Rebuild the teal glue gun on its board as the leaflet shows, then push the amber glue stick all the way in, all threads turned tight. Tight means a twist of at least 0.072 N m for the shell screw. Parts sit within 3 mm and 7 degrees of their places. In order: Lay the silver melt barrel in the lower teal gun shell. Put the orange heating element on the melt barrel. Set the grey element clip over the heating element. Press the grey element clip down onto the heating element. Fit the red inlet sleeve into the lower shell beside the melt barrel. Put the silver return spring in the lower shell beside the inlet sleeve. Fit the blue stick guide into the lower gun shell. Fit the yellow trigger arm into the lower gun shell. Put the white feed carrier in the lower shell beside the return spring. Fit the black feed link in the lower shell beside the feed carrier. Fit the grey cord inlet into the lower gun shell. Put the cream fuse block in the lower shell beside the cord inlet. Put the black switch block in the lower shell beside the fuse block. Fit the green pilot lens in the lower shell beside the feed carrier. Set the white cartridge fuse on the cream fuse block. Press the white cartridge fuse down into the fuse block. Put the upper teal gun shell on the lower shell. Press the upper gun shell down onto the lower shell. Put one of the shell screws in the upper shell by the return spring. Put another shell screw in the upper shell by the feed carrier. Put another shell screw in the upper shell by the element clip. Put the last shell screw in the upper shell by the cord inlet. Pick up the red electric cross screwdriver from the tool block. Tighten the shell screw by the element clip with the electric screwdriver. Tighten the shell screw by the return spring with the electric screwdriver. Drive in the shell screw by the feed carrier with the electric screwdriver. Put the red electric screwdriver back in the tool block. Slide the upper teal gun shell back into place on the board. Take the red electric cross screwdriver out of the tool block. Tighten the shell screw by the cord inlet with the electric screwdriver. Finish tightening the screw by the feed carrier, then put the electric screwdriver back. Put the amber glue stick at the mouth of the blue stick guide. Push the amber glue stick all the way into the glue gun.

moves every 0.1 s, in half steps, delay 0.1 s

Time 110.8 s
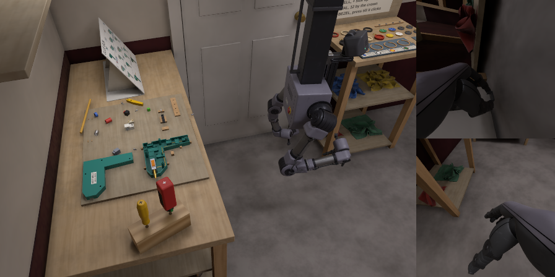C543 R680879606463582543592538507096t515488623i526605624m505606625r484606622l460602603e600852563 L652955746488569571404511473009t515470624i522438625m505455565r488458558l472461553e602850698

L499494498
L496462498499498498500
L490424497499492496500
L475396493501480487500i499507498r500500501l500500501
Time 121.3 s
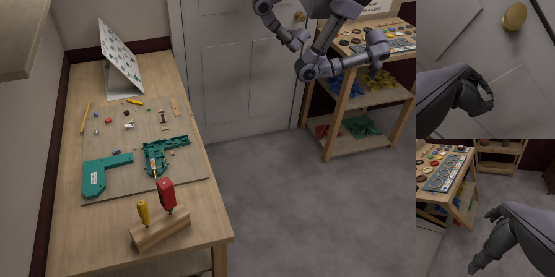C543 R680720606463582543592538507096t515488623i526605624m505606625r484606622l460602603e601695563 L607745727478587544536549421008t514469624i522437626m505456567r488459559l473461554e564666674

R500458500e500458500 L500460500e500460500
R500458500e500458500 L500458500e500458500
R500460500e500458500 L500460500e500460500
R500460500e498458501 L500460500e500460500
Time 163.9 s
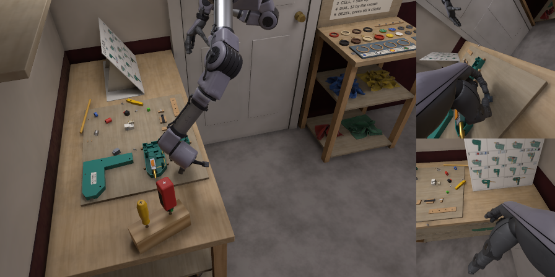C543 R482702631525582449409538517096t515488623i526605624m505606625r484606622l460602603e570675651 L467742465476597506502507400001t514467608i522445609m505455565r488458557l472461552e508631471

L510512501
hold
hold
L503508503
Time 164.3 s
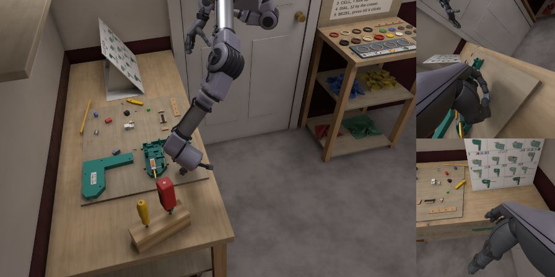C543 R482702631525582449409538517096t515488623i526605624m505606625r484606622l460602603e570675651 L468742464471596507502508400002t513467607i522445609m505455565r488458557l472461552e509632471

L506508502
L506510502
L507510501
L507508501
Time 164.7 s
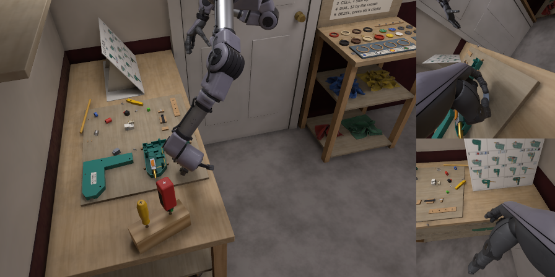C543 R482702631525582449409538517096t515488623i526605624m505606625r484606622l460602603e570675651 L469743464471596507502507400002t513467608i522445609m505455565r488458557l472461552e510633472

L507508501
L506508500
L506506500
hold
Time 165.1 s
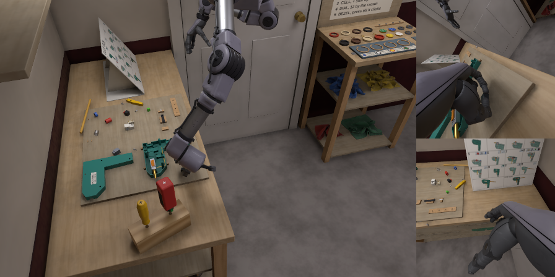C543 R482702631525582449409538517096t515488623i526605624m505606625r484606622l460602603e570675651 L471744464472596507502508400002t514467608i522444610m505455565r488458557l472461552e510634472

Lt503496498
Lt500497500i500503499
Lt499501501i500500501m500501510r500502509l500502507
Lt499498502i500501502
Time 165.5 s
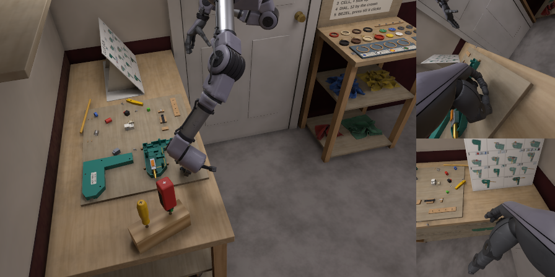C543 R482702631525582449409538517096t515488623i526605624m505606625r484606622l460602603e570675651 L471745464472596507502508400000t517462607i521449608m505455565r488458557l472461552e510635473

Lt499496501i500501501
Lm500500502l500500502
L500494500t500500499
L503486500t501498498i500504498m500500498r500500498l500500499
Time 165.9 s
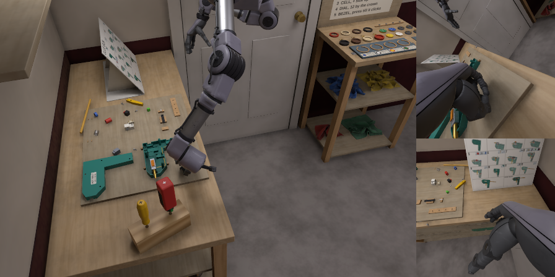C543 R482702631525582449409538517096t515488623i526605624m505606625r484606622l460602603e570675651 L471745464472596507502508400000t515460609i521449610m505456574r489460566l473463559e510635473

L501474498498500493500m500500497r500500497l500500498
L496464499495500481500t501497499m500500497r500500497l500500497
L490458499493500474500m500500497r500500497
L489458501493500471500m500500497l500499498
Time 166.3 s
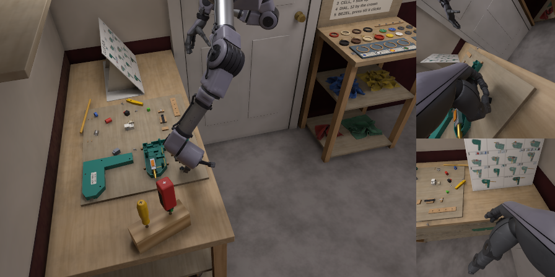C543 R482702631525582449409538517096t515488623i526605624m505606625r484606622l460602603e570675651 L471740464478597505503506400000t515461608i521451609m505456572r489460564l473463557e509627469

L493470502497500479500r500499498
L497486500499500492500l500499499
L503498500500500497500m500500499
L500500500
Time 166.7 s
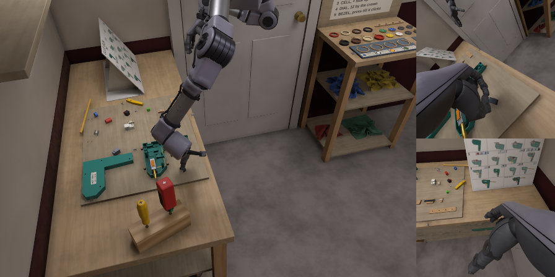C543 R482702631525582449409538517096t515488623i526605624m505606625r484606622l460602603e570675651 L470733464492600502503502400000t515460608i521451609m505456569r488459561l473462555e502618467

hold
Lt500498499i500502499
Lt500500501i500498502
Lt499510510i501484513m500500501
Lt497530517i503463518m500500503r500501502l500500501
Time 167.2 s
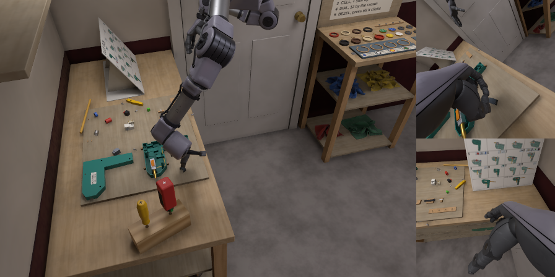C543 R482702631525582449409538517096t515488623i526605624m505606625r484606622l460602603e570675651 L470733464493600502503502400000t515461608i521450610m505456568r488459561l473461555e502618467

Lt500543513i504454511m500500505r500501504l500501502
Lt502536504i504464500m500500505r500501505l500501504
Lt502523498
hold
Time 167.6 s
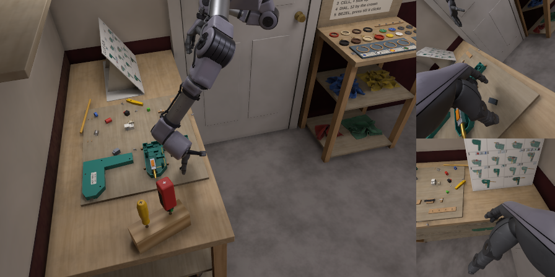C543 R482702631525582449409538517096t515488623i526605624m505606625r484606622l460602603e570675651 L470733464493600502503502400057t514501625i525402627m505456573r489460565l473462558e502618467

hold
Li500499500
Lt500501500
hold
B500498502
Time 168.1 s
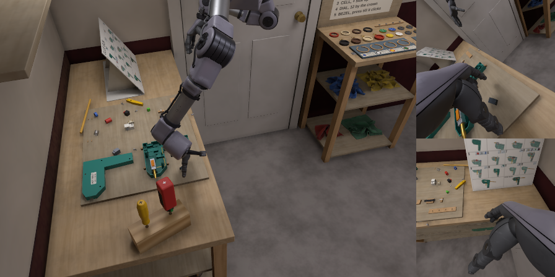C543 R482702631525582449409538517096t515488623i526605624m505606625r484606622l460602603e570675651 L470733464493600502503502400071t515512623i526395624m505456574r489460566l473462559e502618467

B500489511
B500474525
B500460538
B500454543
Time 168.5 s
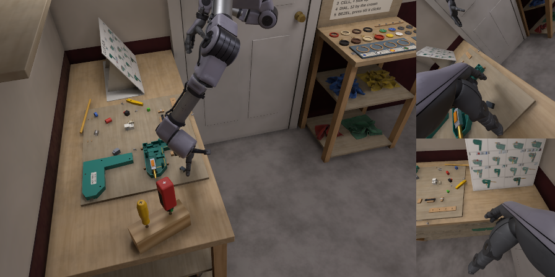C543 R482702633527582450409538514096t515488623i526605624m505606625r484606622l460602603e570675657 L476733466493600501507502400072t515512623i526395625m505456574r489460566l473462559e508618470

B500457540
B500470528
B500489511
hold
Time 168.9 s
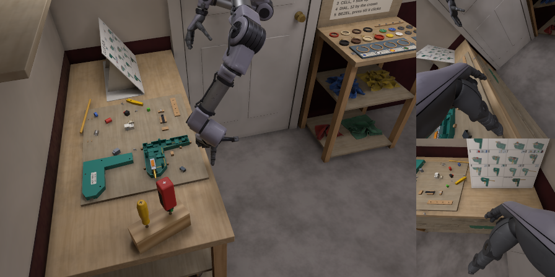C543 R483702646533582453408539504096t515488623i526605624m505606625r484606622l460602603e567675678 L496734479493600501518502402072t515512623i526395625m505456574r489460566l473462559e527618485

hold
hold
hold
hold
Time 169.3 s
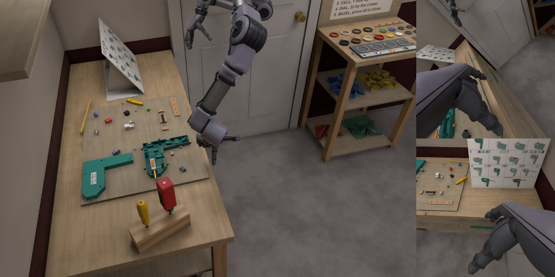C543 R483702645532582453408538503096t515488623i526605624m505606625r484606622l460602603e567675678 L496734478493600501518502402072t515512623i526395625m505456574r489460566l473462559e527618485

L470484487499490496500t500497501i500502501
L439472474496480493500t500494501i499505501
L412474461493466498500t500491501i499508501
L401486457490454506500t500490500i499509500
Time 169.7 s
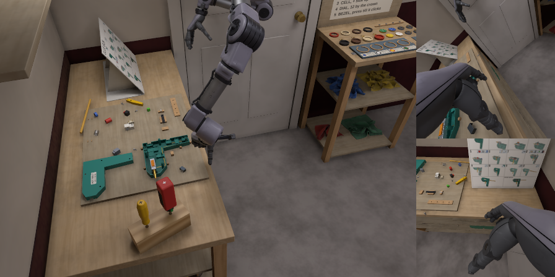C543 R483702645532582453408538503096t515488623i526605624m505606625r484606622l460602603e567675678 L489730475495600499525500403067t515509624i526398625m505456574r489460566l473462559e524616485

L412496463493446507500t500490500i499510500
L432502469499440501500t500490500i499510500
L462510478507438496500t500490500i499510500
L481516485513438494500t500489500i499510500
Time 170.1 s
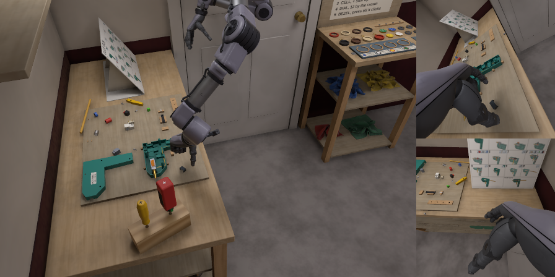C543 R483702645532582453408538503096t515488623i526605624m505606625r484606622l460602603e567675678 L471729467496600493559497420047t515496624i524411626m505456574r489460566l473462559e522618485

L489526491513444497500t500489500i499510500
L488532492508450501500t500489500i499511500
L492524497503470503500t500492500i500505500
L497510500500488503500t500499500i500505500
